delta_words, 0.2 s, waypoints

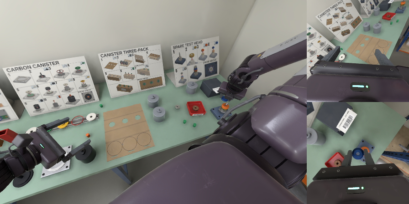R 412 513 472, 23 91 35, 84 0 -55, 36. L -286 415 210, 42 45 79, 74 34 -58, 110. Base. Camera 653, 0 76 65, 100 0 0

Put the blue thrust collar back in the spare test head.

R right 20 down 7 near 10 cw 2 close 36 L right 0 tipaway 0 B500500500
